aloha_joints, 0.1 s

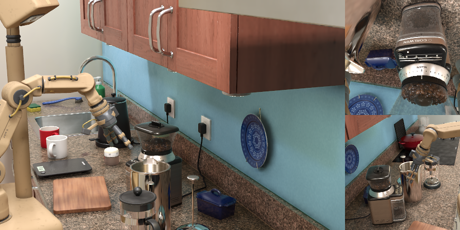R joints -90 19 76 -28 68 -105, 90 421 252, 14 45 -88, -99 4 -14, 106, tips 0 -64 122, 10 62 123, -10 62 123. Torso joints 509. Camera 1667 -397 772, -82 53 -23, 54 84 -1
[-1.572, 0.331, 1.331, -0.494, 1.190, -1.834, 1.00, 0.000, -0.064, 0.122, 0.010, 0.062, 0.123, -0.010, 0.062, 0.123, 0.509]

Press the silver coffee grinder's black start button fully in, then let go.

done
